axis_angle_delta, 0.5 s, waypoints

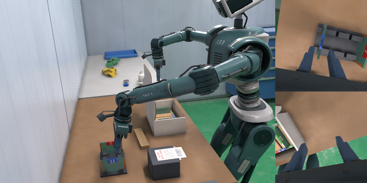R 401 -296 198, 0 1 -100, 0 -100 -1, 64. L 591 364 117, 25 6 -97, 19 -98 -1, 30. Base. Camera 431 1281 687, 6 -94 -34, -100 -4 -6

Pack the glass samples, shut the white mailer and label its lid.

right position: 0.0 0.0 0.0
left position: 2.5 0.5 -5.8; rotation: -0.07 -0.07 -1.00 0.1
base: 0.0 0.0 0.0
